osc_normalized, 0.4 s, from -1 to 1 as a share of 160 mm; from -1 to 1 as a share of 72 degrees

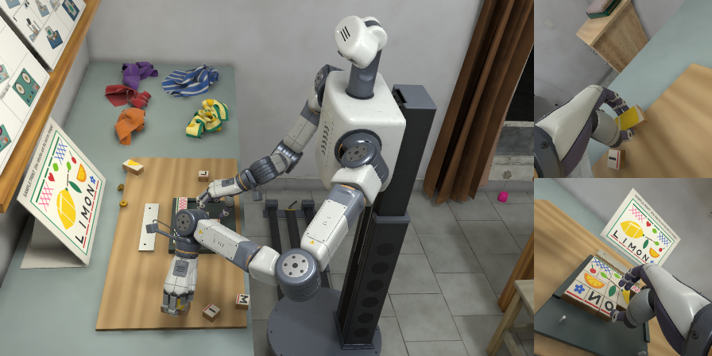R 450 14 890, 27 0 -96, 96 -2 27, 47, tips 15 16 124, 23 78 125, 6 78 125, -10 40 66, -22 40 59. L 548 371 889, 0 0 -100, -26 -96 0, 32, tips 15 -22 125, 23 -69 126, 6 -69 126, -10 -42 57, -22 -41 52. Base. Camera 471 1316 2029, -11 -79 -61, -99 8 7

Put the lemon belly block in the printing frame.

[0.372, -0.418, 0.009, 0.018, 0.169, -0.102, 0.02, 0.000, 0.000, 0.000, 0.000, 0.000, 0.000, 0.000, 0.000, 0.000, 0.000, 0.000, 0.000, 0.000, 0.000, 0.000, -0.035, -0.327, 0.013, 0.000, 0.000, -0.272, 0.64, 0.003, -0.005, -0.001, 0.000, -0.007, 0.001, 0.000, -0.006, 0.001, 0.000, 0.006, 0.016, 0.005, 0.007, 0.013, 0.000, 0.000, 0.000]
